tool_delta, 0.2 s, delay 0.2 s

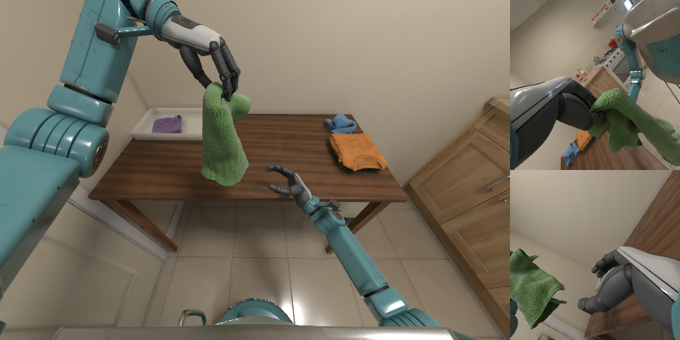R 53 413 333, -93 -37 0, -1 1 100, 58, tips 15 10 124, 21 83 125, 4 84 125. L -66 159 346, 32 94 -11, -89 34 32, 1, tips 19 -41 123, 22 -59 126, 4 -55 124. Base. Head 0 49. Camera 1352, 0 75 66, 100 0 0

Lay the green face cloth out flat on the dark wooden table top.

R471486541501522507499t500500500i500499500m500499500 L500500500500500500499t499485494i499513495m500503498 B500500500 E501500
